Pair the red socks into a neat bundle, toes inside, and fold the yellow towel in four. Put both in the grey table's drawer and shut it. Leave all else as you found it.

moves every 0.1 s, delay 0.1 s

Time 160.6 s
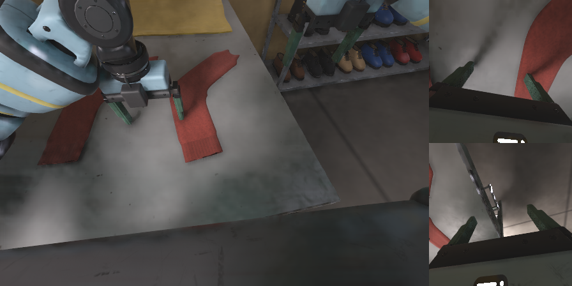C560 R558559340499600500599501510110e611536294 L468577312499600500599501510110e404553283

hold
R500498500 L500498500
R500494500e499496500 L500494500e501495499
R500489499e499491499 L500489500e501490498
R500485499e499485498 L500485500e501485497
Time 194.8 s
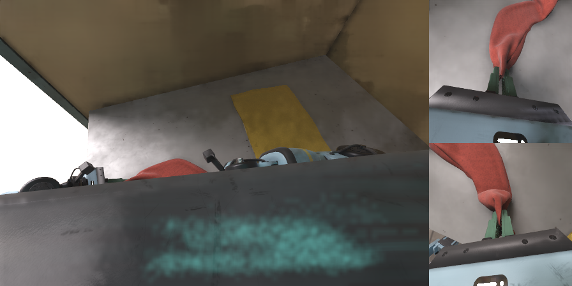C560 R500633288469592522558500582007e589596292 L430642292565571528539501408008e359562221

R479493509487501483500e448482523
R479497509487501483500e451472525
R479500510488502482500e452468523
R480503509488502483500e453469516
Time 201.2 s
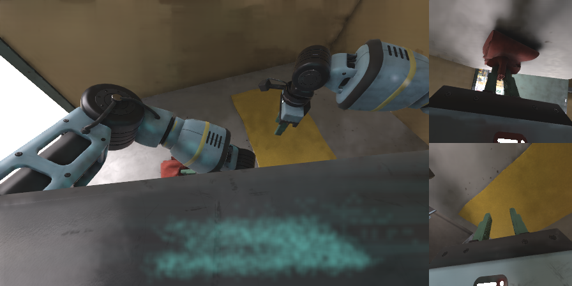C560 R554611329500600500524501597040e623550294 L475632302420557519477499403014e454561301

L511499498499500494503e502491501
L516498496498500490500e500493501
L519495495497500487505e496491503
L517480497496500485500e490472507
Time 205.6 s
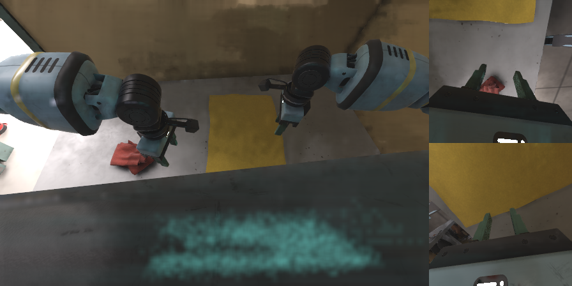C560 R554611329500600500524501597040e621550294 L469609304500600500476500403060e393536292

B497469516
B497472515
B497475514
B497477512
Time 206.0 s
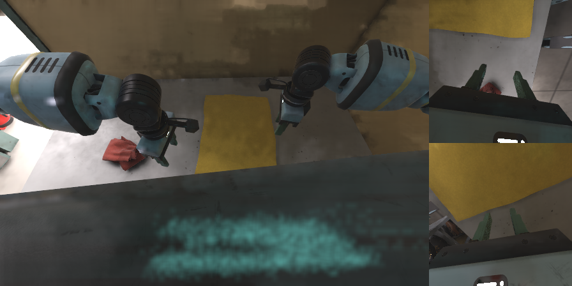C560 R554611329500600500524501597040e621550294 L469609304500600500476500403060e393536292

B498480510
B498483509
B498486507
B499489505
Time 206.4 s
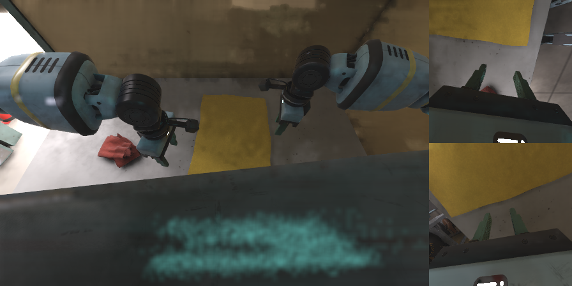C560 R554611329500600500524501597040e622550294 L469609304500600500476500403060e394536292

B499493504
B499496502
hold
hold
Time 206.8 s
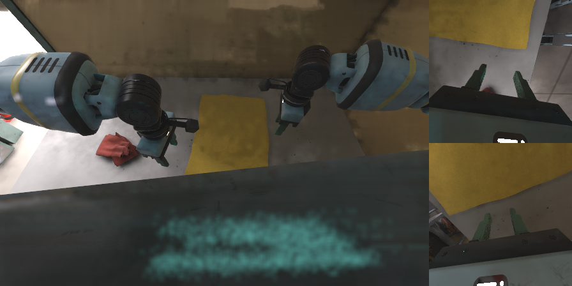C560 R554611329500600500524501597040e622550294 L469609304500600500476500403060e395536292

hold
hold
hold
R498507502500498500500 L490502497501499500500
R495514505500496500500 L477505493502498500495
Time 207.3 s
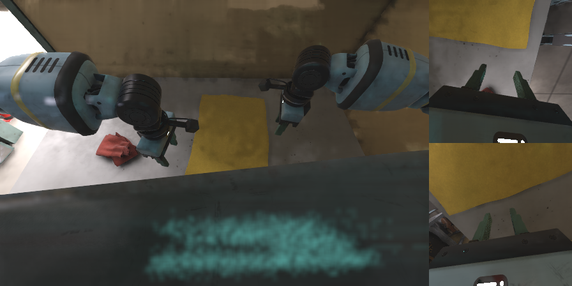C560 R554611329500600500524500597040e622550294 L469609304500600500476500403060e395536292

R491523509500495500500 L463509489502497500500
R489527511501494500500 L453511486503496500492
R491525509501494499500 L449512485503496500500
R494517506500495499500 L448511485503496500497e459502451
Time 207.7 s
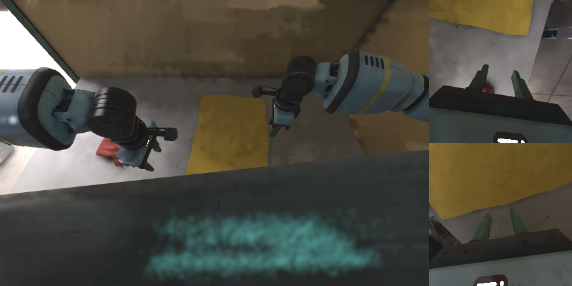C560 R551620332500600500517500598040e618554297 L454613300500600503480503402051e381538281

R497509503500497500500 L448511485504496500500e462502446
L448511484504496500496e466504441
L449511483503496500500e472506438
L449510484503496500497e478505436
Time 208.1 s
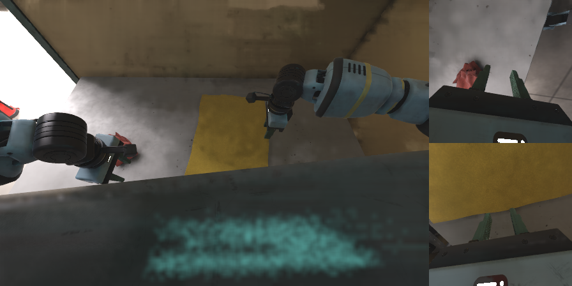C560 R550625334500600500513500599040e616556299 L435617294501600508486508401044e364540257

L449512485503496500500
R500501500 L449512485503496500496
L451512483505496501500
L456514480507497501500
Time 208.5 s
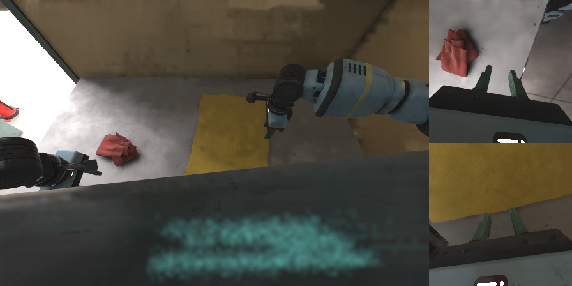C560 R549625334500600500513500599040e616556299 L410622287501599513492513401037e357542229

L465518477510498500500
L473522475514498500500
L482524473517498500500
L489524472519499500500
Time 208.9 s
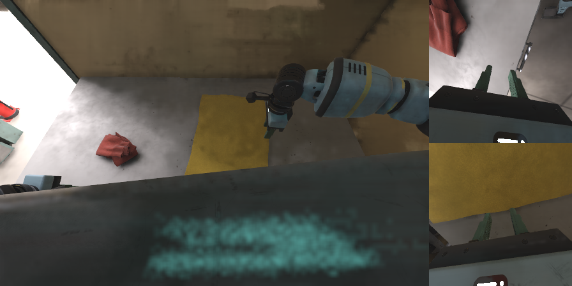C560 R549625334500600500513500599040e616556299 L395630277501596528496528404037e358543203

L495519476516500500500
L499512484510501500500
L500508491506501500500
L499507493505500500500
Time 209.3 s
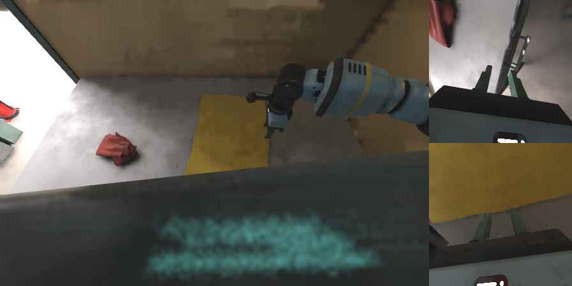C560 R549625334500600500513500599040e616556299 L392638268501588548498548412037e364542187

L498507492506499500500
L498507492506499500500e504501493
L499507492506500500500e497493505
L499507492505501501500e493490513
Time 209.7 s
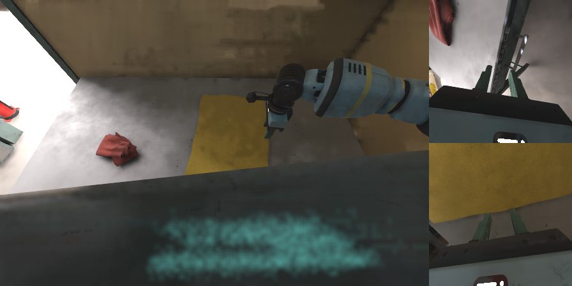C560 R549625334500600500513500599040e616556299 L391641265501582557498557418037e367544181

L499507493505500500500e491490517
L499507492505500500500e489490523
L500508491506501500500e488493529
L500508491508501500500e489498530
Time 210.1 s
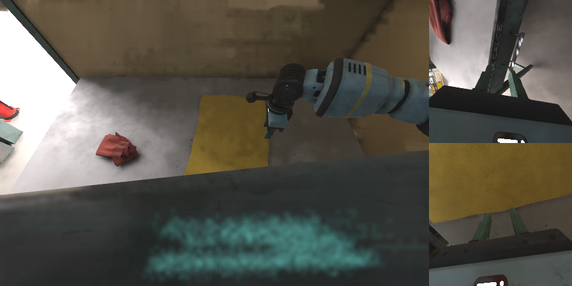C560 R549625334500600500513500599040e616556299 L391645260501578562498562422037e363540188

L501508491508500499500e491503528
L501508491508500499500e492507529
L501508491508500499500e493511530
L501508491507500499500e493513528
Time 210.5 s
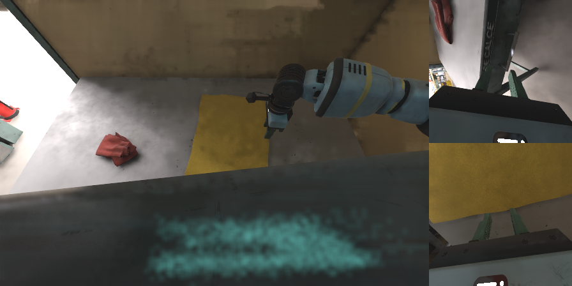C560 R549625334500600500513500599040e616556299 L391648256501571571497571429037e359540201

L499510489508500500500
L499513484511500500500
L500510486510500499500
L501505493
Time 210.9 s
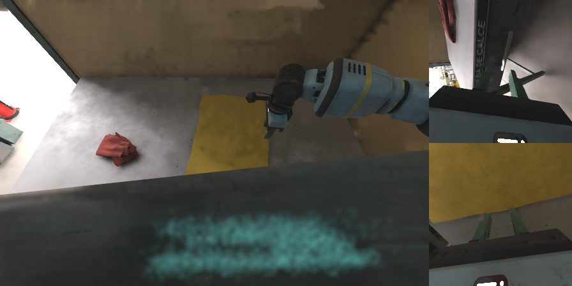C560 R549625334500600500513500599040e616556299 L390652252502563578498578437037e357549215

hold
hold
hold
L502504505e501505502
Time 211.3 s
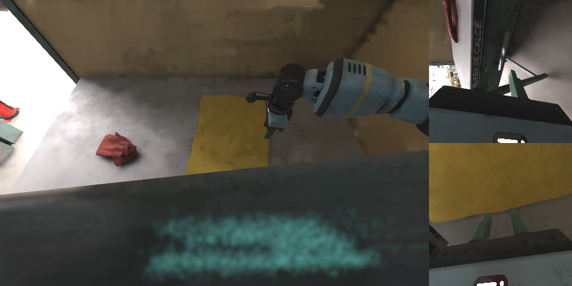C560 R549625334500600500513500599040e616556299 L390654249502557582498582443037e357553218

L506508511e502510503
L509513517e503515507
L511516521e504518509
L510517523e504518508
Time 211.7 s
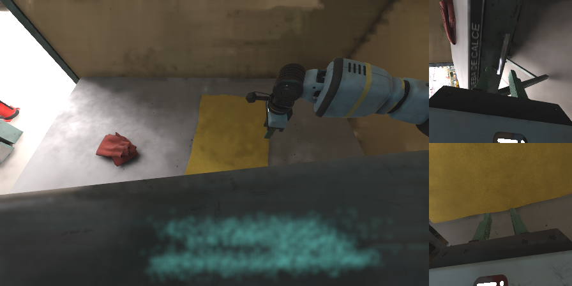C560 R549625334500600500513500599040e616556299 L392656252502557582498582443037e358557220

L507517523e504516506
L503516523e504514505
L501515522500500500488e504512505
L500511515e503509504
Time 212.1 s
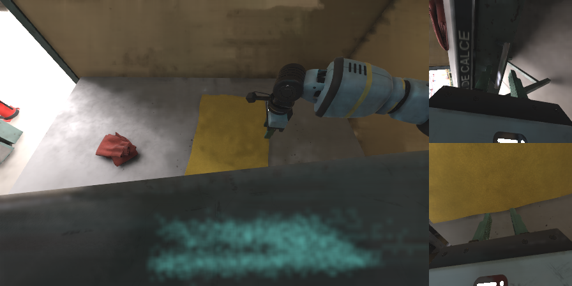C560 R549625334500600500513500599040e616556299 L396664262503557582498582443037e360564223

L501505507
L500501502
L500500501
hold
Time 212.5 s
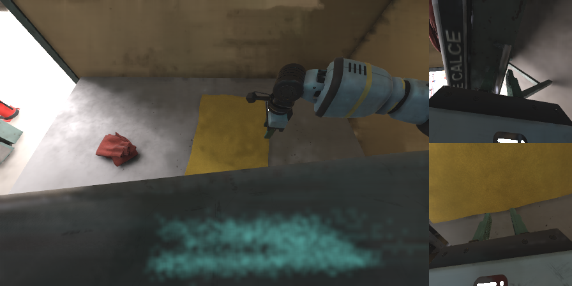C560 R549625334500600500513500599040e616556299 L396668267503557582498582443025e361567224

L500500500500500500488
hold
hold
hold
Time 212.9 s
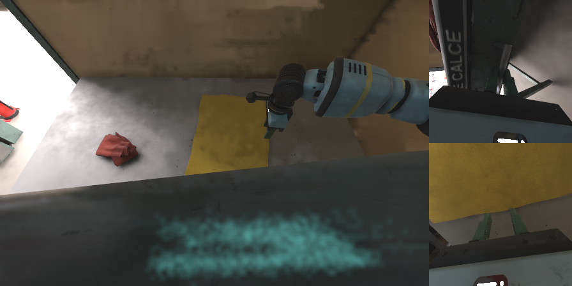C560 R549625334500600500513500599040e616556299 L396668267503557582498582443013e361567224

L500500500500500500487
hold
hold
hold
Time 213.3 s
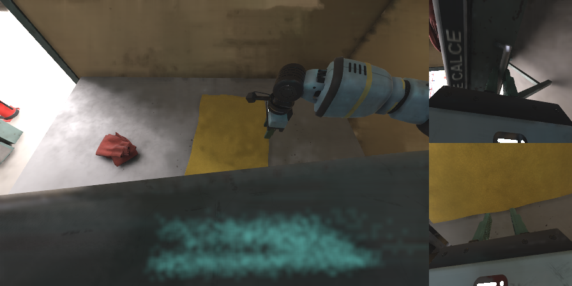C560 R549625334500600500513500599040e616556299 L396668267503558582499582442012e361567224

L500500495
L500500485
L499500471500501501500
L499501458
L499501451
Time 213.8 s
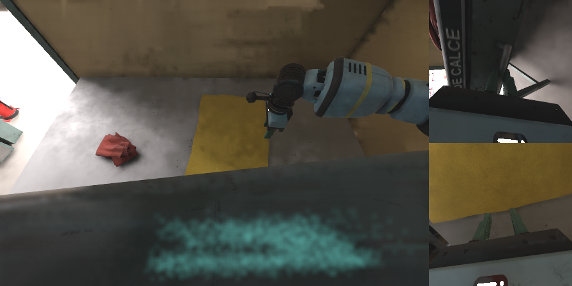C560 R549625334500600500513500599040e616556298 L396667262502557582499582443012e361567222

L498501450
L498501451
L498501450
L498502450
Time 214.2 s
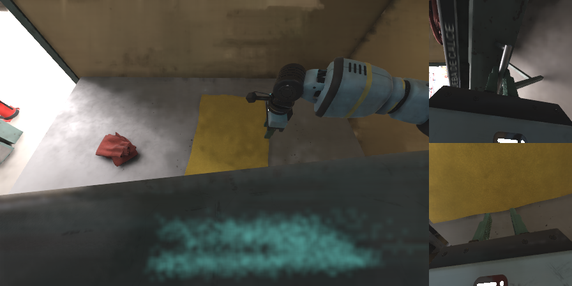C560 R549625334500600500513500599040e616556299 L396667242503557582500582443012e362569218

L498502450499501502500
L497502450
L497502450
L497502450
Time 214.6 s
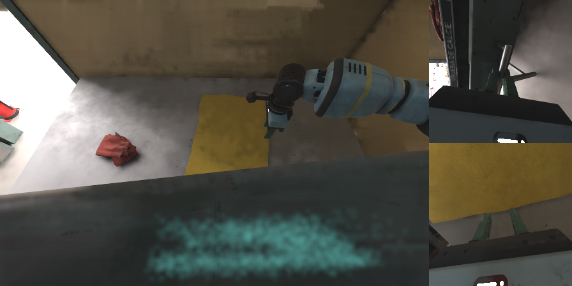C560 R549625334500600500513500599040e616556299 L395667221503556583499583444012e364575212

L497502450
L496503451
L496503452
L496503458
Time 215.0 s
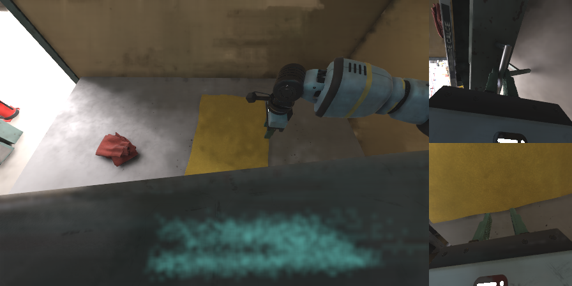C560 R549625334500600500513500599040e616556299 L394667201503556583499583444012e369582205

L496503466
L496502477
hold
hold
